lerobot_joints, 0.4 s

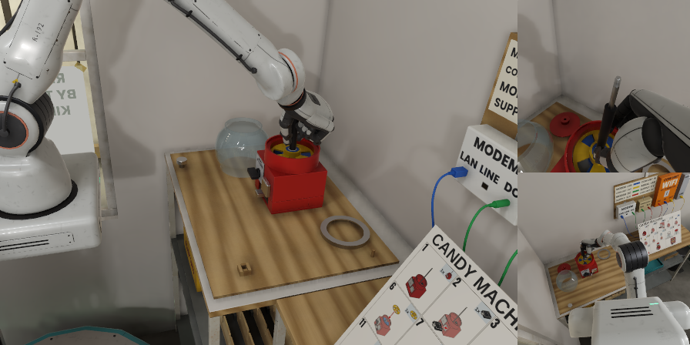R joints 7 21 109 54 40 -70, 669 86 191, -7 42 -90, 98 18 0, 2, tips 20 52 176, 23 88 176, 9 64 89, -14 61 80, -31 59 72. Torso joints 589. Base. Camera 248 -882 701, 28 81 -51, 95 -30 5
{"j1.pos": 7.5, "j2.pos": 21.3, "j3.pos": 109.0, "j4.pos": 54.3, "j5.pos": 39.9, "j6.pos": -70.0, "grip.pos": 2, "thumb_x.pos": 19.5, "thumb_y.pos": 52.3, "thumb_z.pos": 176.2, "index_x.pos": 23.3, "index_y.pos": 87.6, "index_z.pos": 176.0, "middle_x.pos": 9.1, "middle_y.pos": 64.1, "middle_z.pos": 89.0, "ring_x.pos": -14.0, "ring_y.pos": 61.4, "ring_z.pos": 79.7, "little_x.pos": -31.3, "little_y.pos": 59.4, "little_z.pos": 72.1, "t1.pos": 589.0, "forward.pos": 0.0, "left.pos": 0.0, "turn_left.pos": 0.0}

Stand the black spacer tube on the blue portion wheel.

{"j1.pos": 7.4, "j2.pos": 21.4, "j3.pos": 109.0, "j4.pos": 54.3, "j5.pos": 39.9, "j6.pos": -70.0, "grip.pos": 10, "thumb_x.pos": 20.4, "thumb_y.pos": 41.1, "thumb_z.pos": 176.3, "index_x.pos": 22.7, "index_y.pos": 96.2, "index_z.pos": 177.0, "middle_x.pos": 9.1, "middle_y.pos": 63.1, "middle_z.pos": 94.0, "ring_x.pos": -14.0, "ring_y.pos": 60.9, "ring_z.pos": 83.2, "little_x.pos": -31.3, "little_y.pos": 58.4, "little_z.pos": 74.1, "t1.pos": 589.1, "forward.pos": -0.1, "left.pos": -0.1, "turn_left.pos": 0.0}
